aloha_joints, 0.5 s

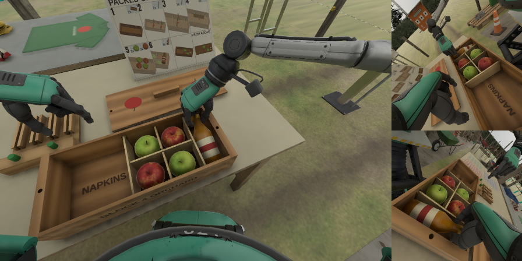R joints 100 33 -100 100 121 -59 -61, 410 17 88, 1 0 -100, -44 90 -1, 10, tips 17 29 124, 17 63 126, 7 45 63, -10 43 56, -22 42 51. L joints 90 110 -75 132 123 -67 -46, 319 305 179, -1 0 -100, -44 90 1, 47, tips 16 -4 125, 15 -90 126, 6 -43 75, -10 -40 66, -22 -39 60. Torso joints 235. Base. Head 3 49. Camera 135 4 453, 55 3 -83, 5 -100 -1
[1.565, 1.925, -1.308, 2.311, 2.147, -1.170, -0.800, 0.49, 0.016, -0.004, 0.125, 0.015, -0.090, 0.126, 0.006, -0.043, 0.075, -0.010, -0.040, 0.066, -0.022, -0.039, 0.060, 1.737, 0.575, -1.742, 1.739, 2.116, -1.030, -1.057, 0.11, 0.017, 0.029, 0.124, 0.017, 0.063, 0.126, 0.007, 0.045, 0.063, -0.010, 0.043, 0.056, -0.022, 0.042, 0.051, 0.235, 0.000, 0.000, 0.000, 0.051, 0.849]

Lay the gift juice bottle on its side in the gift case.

[1.566, 1.927, -1.307, 2.313, 2.147, -1.170, -0.799, 0.50, 0.016, -0.004, 0.125, 0.015, -0.090, 0.126, 0.006, -0.043, 0.074, -0.010, -0.040, 0.066, -0.021, -0.039, 0.060, 1.724, 0.586, -1.743, 1.752, 2.109, -1.016, -1.063, 0.00, 0.020, 0.050, 0.117, 0.019, 0.041, 0.118, 0.007, 0.045, 0.063, -0.011, 0.043, 0.055, -0.022, 0.042, 0.051, 0.235, 0.000, 0.000, 0.000, 0.051, 0.849]
